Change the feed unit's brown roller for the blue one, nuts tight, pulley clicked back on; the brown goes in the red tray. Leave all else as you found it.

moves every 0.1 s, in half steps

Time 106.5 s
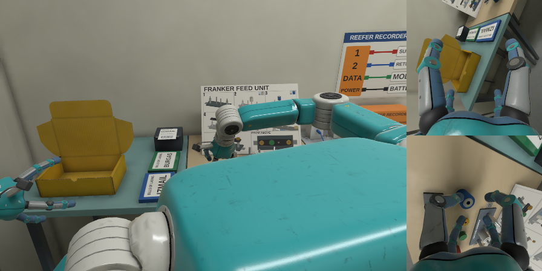C523 R511617454488589543550468580054t500467623i533500623m500534623r466500623e590563437 L410588382538536585586519453126t500573623i573500623m500427623r427500623e415624299

R504544496
R503546497
R500534500
R500522500
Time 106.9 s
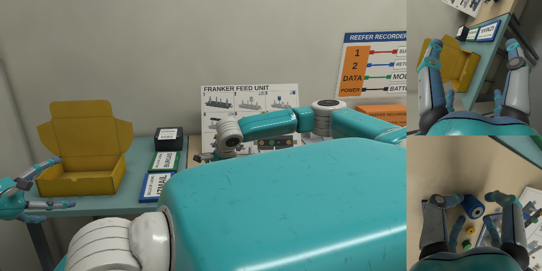C523 R511625454488589543550468580054t500467623i533500623m500534623r466500623e590568437 L410588382538536585586519453126t500573623i573500623m500427623r427500623e415624299

R501510499
hold
hold
Rt500504500i497500500m500495500r504500500
Rt500512500i489500500m500487500r511500500
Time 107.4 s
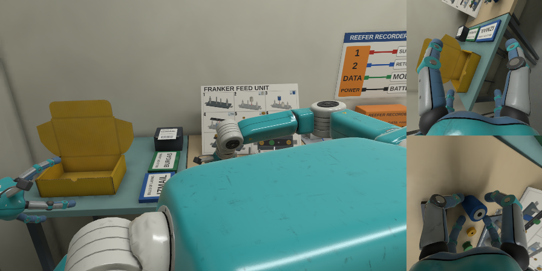C523 R511626454488589543550468580050t500468623i532500623m500532624r468500623e590569437 L410588382538536585586519453126t500573623i573500623m500427623r427500623e415624299

Rt500512500r511500500
Rt500512500i489500500m500488499r512500500
Rt500505500i495500500m500496499r505500500
Rt500500499i501500500m500499499r505500500
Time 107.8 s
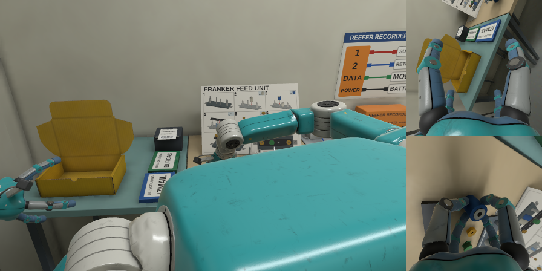C523 R511626454488589543550468580033t500478624i524500624m500524624r478500623e590569437 L410588382538536585586519453126t500573623i573500623m500427623r427500623e415624299

Rt500505498i495500498m500492497r504500498
Rt500509496i488500495m500485494r510500495
Rt500514494i481500492m500480491r515500492
Rr515500493
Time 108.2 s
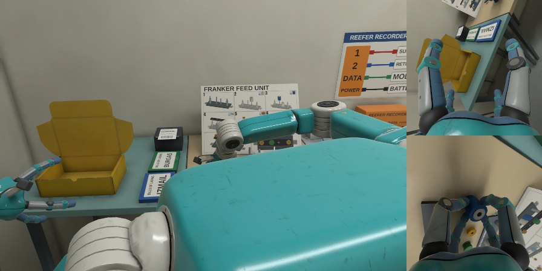C523 R511626454488589543550468580030t500479623i523500623m500522623r480500622e590569437 L410588382538536585586519453126t500573623i573500623m500427623r427500623e415624299

hold
hold
R501486499
R501472499
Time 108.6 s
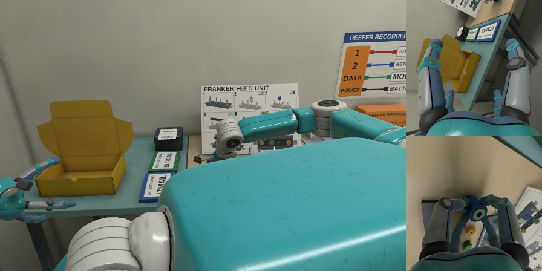C523 R511625454488589543550468580030t500479623i523500623m500522623r480500622e590569437 L410588382538536585586519453126t500573623i573500623m500427623r427500623e415624299

R501454501
R504440504500502500500
R513432509499504501500
R520432516497508500500
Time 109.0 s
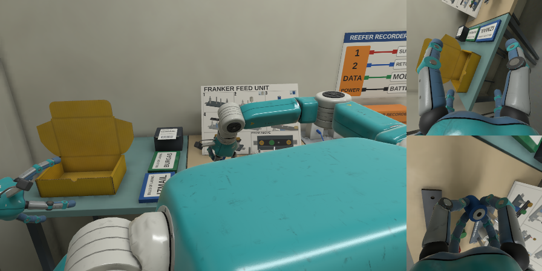C523 R513613456488590543552469579030t500479623i523500623m500522623r480500622e591562437 L410588382538536585586519453126t500573623i573500623m500427623r427500623e415624299

R529442527499512499500
R537454534499514499500
R547466543497516500500
R556476551497516500500m501482492
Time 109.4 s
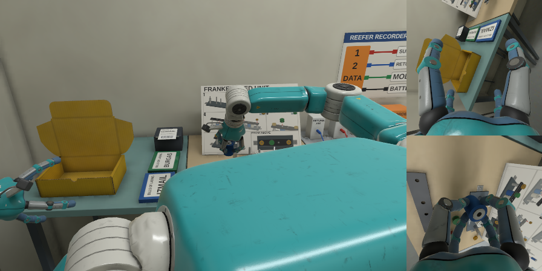C523 R522604464493590542560470574030t500479623i523500623m500522623r480500622e597557437 L410588382538536585586519453126t500573623i573500623m500427623r427500623e415624299

R565488560499516499500m501482492
R572494564499514499500m501482492
R572498564500512500500m501482492
R563502558500508500500m501482492
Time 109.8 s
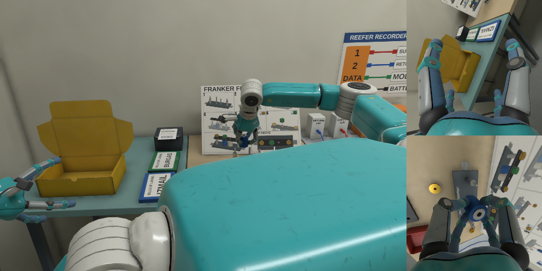C523 R537603478498591542567470568030t500479623i523500623m500522623r480500622e607557437 L410588382538536585586519453126t500573623i573500623m500427623r427500623e415624299

R546508542500504500500m502482492
R528510526500502500500m502482492
R515506511m502482492
Rm502482492
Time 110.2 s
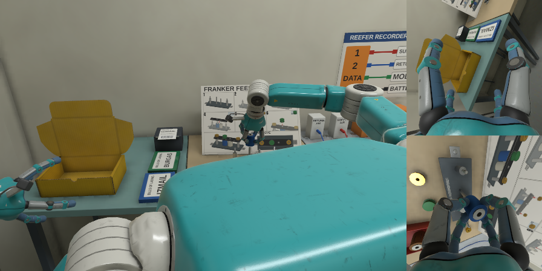C523 R542606483498591542568471567030t500479623i523500623m500522623r480500622e612558437 L410588382538536585586519453126t500573623i573500623m500427623r427500623e415624299

Rm502482492
Rm502482492
Rm502482492
Rm502482493r513500494
Rm502482493
Rm502482493
Rm502482492
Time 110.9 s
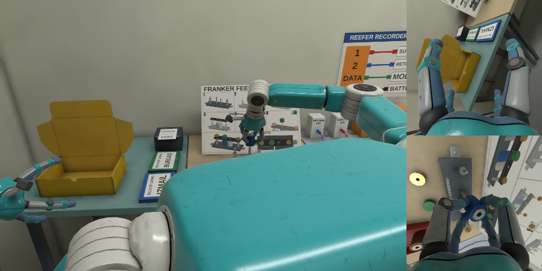C523 R542606483498591542568470567030t500479623i523500623m500522623r480500622e612558437 L410588382538536585586519453126t500573623i573500623m500427623r427500623e415624299

Rm502482492
Rm502482492
Ri482500492m502482492
R499500499m503482493
R499508499m503482493
R500512500m503482492
R501510499m503482492
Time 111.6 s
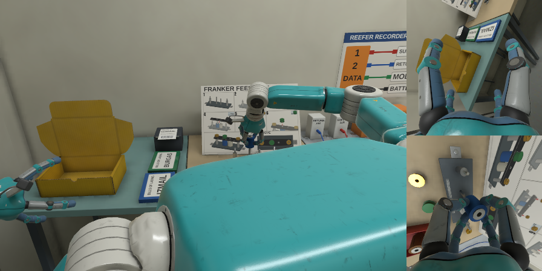C523 R542608483498591542568470567030t500479623i523500623m500522623r480500622e611559437 L410588382538536585586519453126t500573623i573500623m500427623r427500623e415624299

R501506499m503482492
Rm503482492
Rm503482492
Rm503482492
Rm503482492
R501508499m503482492
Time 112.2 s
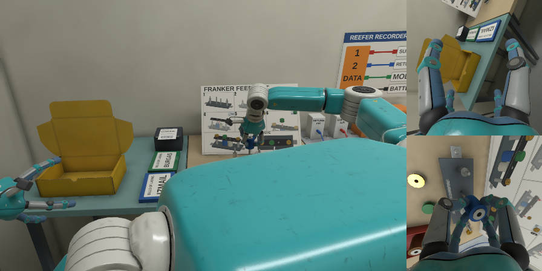C523 R542609483498591542568470567030t500479623i523500623m500522623r480500622e611559437 L410588382538536585586519453126t500573623i573500623m500427623r427500623e415624299

R501524499m503482492
R501538499m503482492r513500495
R500540500m503482492
R499540499m503482492
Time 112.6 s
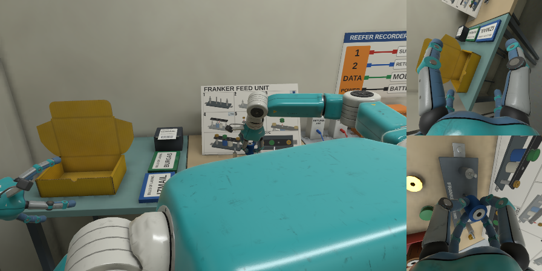C523 R542616483498591541568471567030t500479623i523500623m500522623r480500622e611563437 L410588382538536585586519453126t500573623i573500623m500427623r427500623e415624299

R501540499m503482492
R501536499m503482492
R500528497m503482492
R499514499m503482492
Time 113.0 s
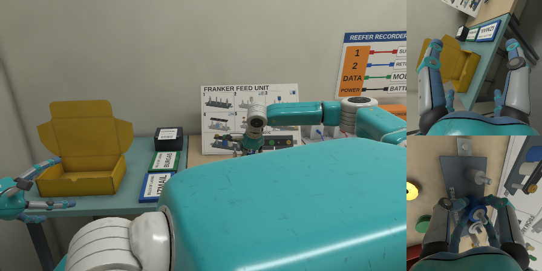C523 R542624483498591542568471567030t500479623i522500623m500522623r480500623e611567437 L410588382538536585586519453126t500573623i573500623m500427623r427500623e415624299

Ri482500491m503482492
R501500499m503482492
Rm503482492
Ri483500492m503482492
Rt500506498i491500497m502491497r507500498
R501498499t500499500i499500500m500499500r501500500
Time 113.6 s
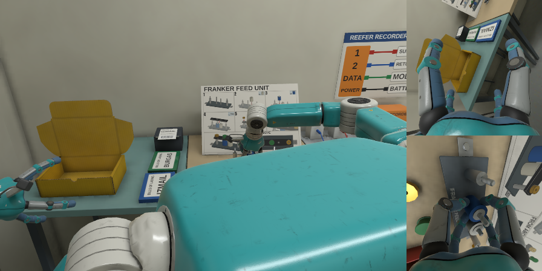C523 R542625483498591542568471567030t500479623i522500623m500522623r480500623e611568437 L410588382538536585586519453126t500573623i573500623m500427623r427500623e415624299

Rt500498500i501500500m500501500r499500500
R500498500t500497500i502500500m500502500r497500500
Rt500497500i503500500m500503500r496500500
Rt500492500i508500500m500508500r491500500
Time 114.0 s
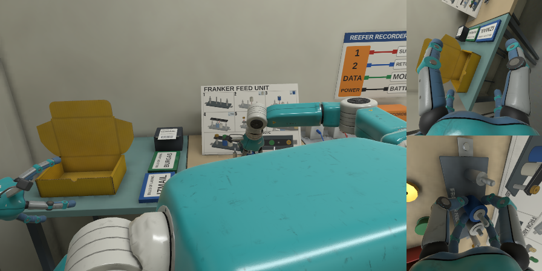C523 R542625483498591541568471567037t500475623i526500623m500526624r476500623e611568437 L410588382538536585586519453126t500573623i573500623m500427623r427500623e415624299

Rt500490500i509500500m500509499r489500500
R501496499i506500500
Rt500496500i503500500r495500500
hold
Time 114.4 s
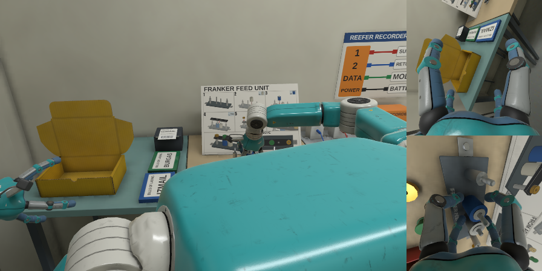C523 R542625483498591542568471567053t500467623i533500623m500533623r467500623e611568437 L410588382538536585586519453126t500573623i573500623m500427623r427500623e415624299

R501480499i501500500
R500460497
R500440497
R500428497t500498500i503500500m500502500r497500500
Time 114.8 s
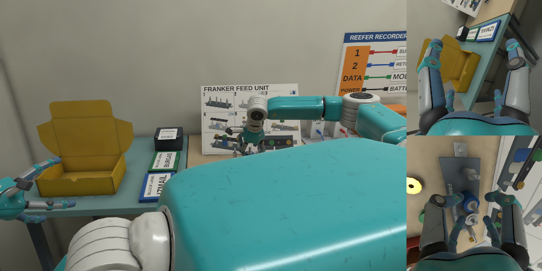C523 R542616483498591542568471567054t500466623i534500623m500534623r467500623e612564437 L410588382538536585586519453126t500573623i573500623m500427623r427500623e415624299

R498438487499504501500t500494500i506500500m500506500r494500500
R493458472497510503500r494500500
R488474448493524510500m500504500
R484486423488540516500
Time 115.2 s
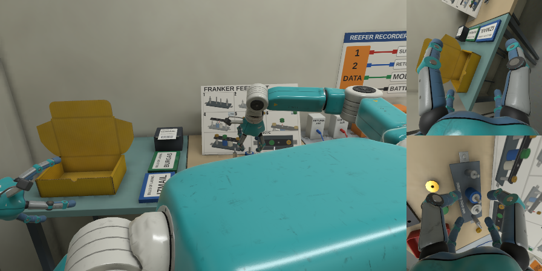C523 R540608475499592538578477558065t500461623i539500623m500539623r461500623e611559437 L410588382538536585586519453126t500573623i573500623m500427623r427500623e415624299

R482492407483558522500
R479498402477574525500
R479504407474584525500
R481510414474590522500
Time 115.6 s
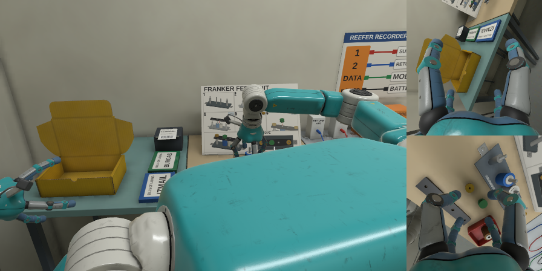C523 R536608455500597523600498509065t500461623i539500623m500539623r461500623e609561437 L410588382538536585586519453126t500573623i573500623m500427623r427500623e415624299

R486520427472592518500
R488532440474590514500
R491542454478580509500
R493552466482568505500
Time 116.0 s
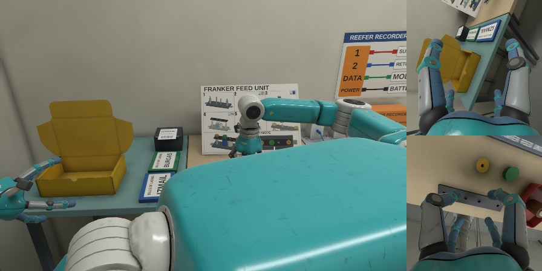C523 R534616442500600505586503448065t500461623i539500623m500539623r461500623e606569438 L410588382538536585586519453126t500573623i573500623m500427623r427500623e415624299

R496550480487550502500
R498540490492532500500
R500522497494516500500
R501508499
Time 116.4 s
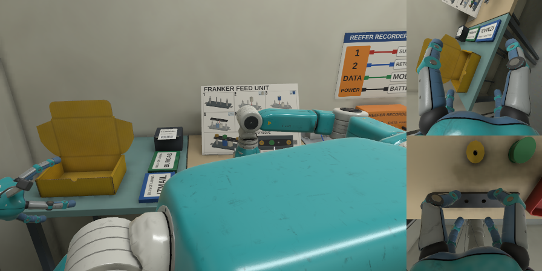C523 R533624440500600499573499431065t500461623i539500623m500539623r461500623e605575437 L410588382538536585586519453126t500573623i573500623m500427623r427500623e415624299

hold
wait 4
R501496501
hold
hold
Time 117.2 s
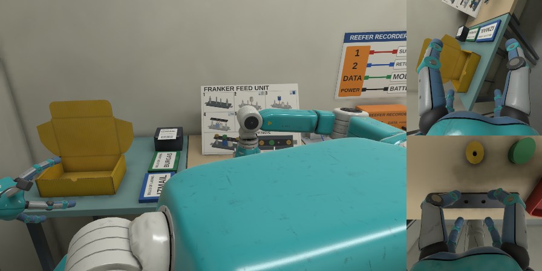C523 R533624440500600499573499432065t500461623i539500623m500539623r461500623e606575437 L410588382538536585586519453126t500573623i573500623m500427623r427500623e415624299

hold
R501516499
R503532497
R503532497
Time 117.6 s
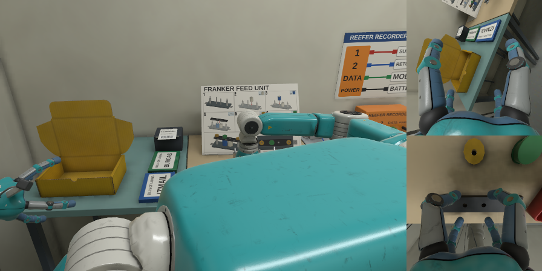C523 R534628440500600499573499431065t500461623i539500623m500539623r461500623e606577437 L410588382538536585586519453126t500573623i573500623m500427623r427500623e415624299

R501522499
R501510499
hold
hold
Rt500504500i496500500m500496500r504500500
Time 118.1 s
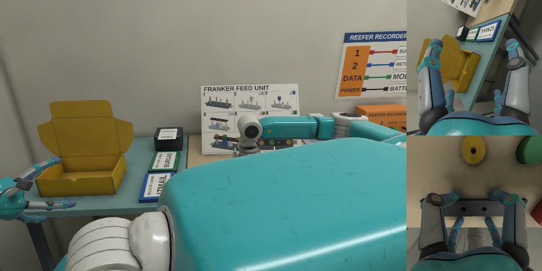C523 R534631440500600499573499432065t500461623i539500623m500539623r461500623e606578437 L410588382538536585586519453126t500573623i573500623m500427623r427500623e415624299

Rt500512500i488500500m500488500r512500500
R500498500t500512500i488500500
Rt500512500i488500500m500488500r512500500
Rt500502499i497500499m500497499r503500499
Rt500505497i492500497m500492497r508500497
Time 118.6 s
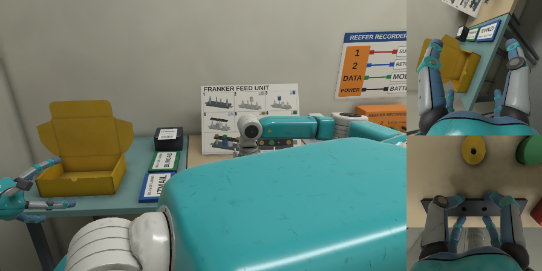C523 R534630440500600499573499432051t500468624i532500624m500533624r467500624e606578437 L410588382538536585586519453126t500573623i573500623m500427623r427500623e415624299

Rt500509496i487500495m500486495r514500495
Rt500510496i486500495
hold
Rt500509497
Ri488500496
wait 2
R500486497
R500472497
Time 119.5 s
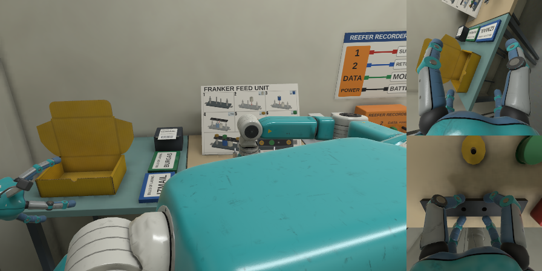C523 R534630440500600499573499432049t500469623i531500623m500532623r468500623e606578437 L410588382538536585586519453126t500573623i573500623m500427623r427500623e415624299

R500450503
R503434508
R506430517
R510434528
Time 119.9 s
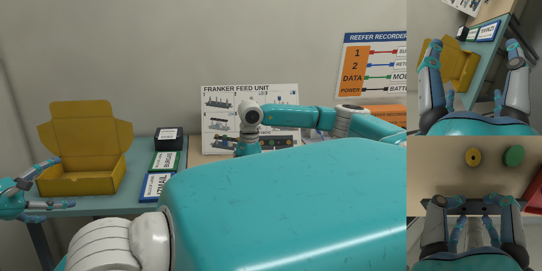C523 R534618442500600499573499432046t500471622i530500622m500531623r469500623e606571437 L410588382538536585586519453126t500573623i573500623m500427623r427500623e415624299

R513444542
R518454554
R521466566
R524476574
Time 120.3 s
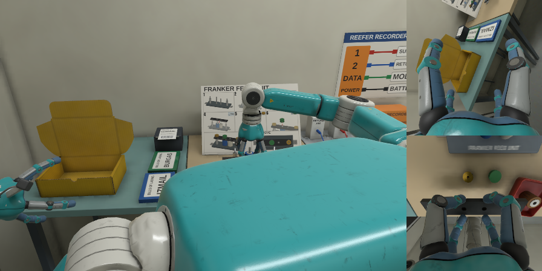C523 R538608454500600499573499432046t500471622i530500622m500531623r470500623e607566438 L410588382538536585586519453126t500573623i573500623m500427623r427500623e415624299

R526486587
R529494595
R531500596
R528502591503500500500
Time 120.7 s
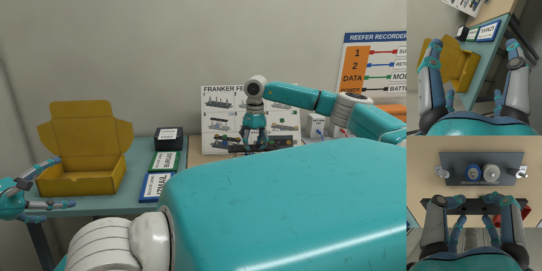C523 R544607474500600498573499432046t500471622i530500622m500531623r470500623e605564438 L410588382538536585586519453126t500573623i573500623m500427623r427500623e415624299

R521506566
R513510539
R506506520
hold
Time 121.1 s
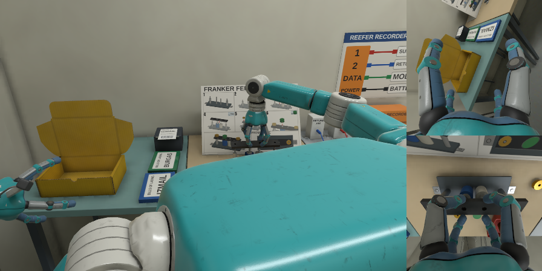C523 R547609485500600499573499432046t500471622i530500622m500531623r470500623e601564438 L410588382538536585586519453126t500573623i573500623m500427623r427500623e415624299

hold
hold
R501504499
R501512499
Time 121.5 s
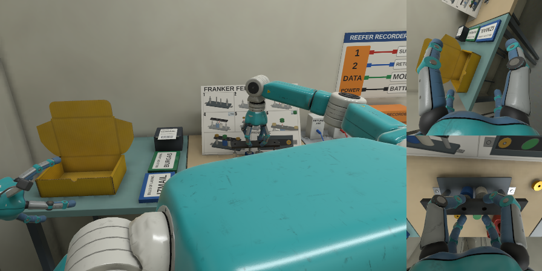C523 R547610485500600500573500432046t500471622i530500622m500531623r469500623e601564438 L410588382538536585586519453126t500573623i573500623m500427623r427500623e415624299

R501514499
R500512497
hold
hold
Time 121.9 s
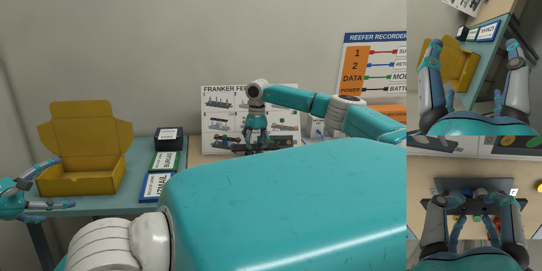C523 R547613485500600500573499432046t500471622i530500622m500531623r469500623e601565438 L410588382538536585586519453126t500573623i573500623m500427623r427500623e415624299

R500496500
hold
R500498500
R500506500
R500514500
